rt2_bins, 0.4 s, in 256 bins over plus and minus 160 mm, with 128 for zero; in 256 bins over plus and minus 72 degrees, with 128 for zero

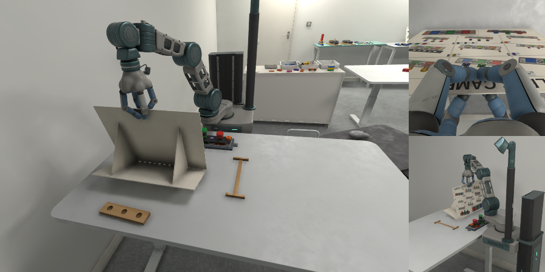R 581 -205 280, 0 0 -100, 72 70 0, 7, tips 0 -10 153, 11 0 153, 0 15 154, -15 0 154. Base. Camera 1165 189 568, -82 -23 -52, -23 97 -7

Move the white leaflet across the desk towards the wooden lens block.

0 149 128 120 128 127 127 255 128 126 129 128 128 128 128 127 127 129 128 127 128 128 128
